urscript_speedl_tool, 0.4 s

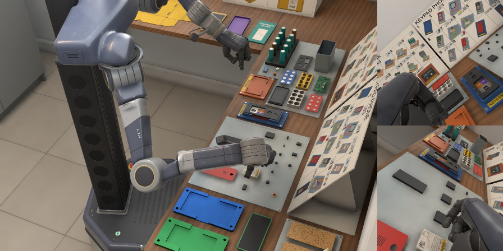R 120 1198 1059, -12 99 7, 44 -1 90, 23, tips 17 20 107, 17 74 107, 6 43 74, -10 40 66, -21 39 59. L 116 1115 1462, 27 95 -17, -81 32 50, 0, tips 21 -44 81, 17 -48 125, 6 -44 74, -10 -40 66, -22 -38 59. Base. Camera 1992, -4 69 72, 100 6 0

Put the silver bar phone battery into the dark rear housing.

speedl(in_tool([-0.006, 0.000, 0.046, 0.00, 0.00, 0.00]), a=5) # right
rq_move(192) # right
set_thumb([0.000, 0.000, 0.000]) # right
set_index([0.000, 0.000, 0.000]) # right
set_middle([0.000, 0.000, 0.000]) # right
set_ring([0.000, 0.000, 0.000]) # right
set_little([0.000, 0.000, 0.000]) # right
speedl(in_tool([0.000, 0.000, 0.000, 0.00, 0.00, 0.00]), a=5) # left
rq_move(255) # left
set_thumb([0.000, 0.000, 0.000]) # left
set_index([0.000, 0.000, 0.000]) # left
set_middle([0.000, 0.000, 0.000]) # left
set_ring([0.000, 0.000, 0.000]) # left
set_little([0.000, 0.000, 0.000]) # left
set_base([0.000, 0.000, 0.000])
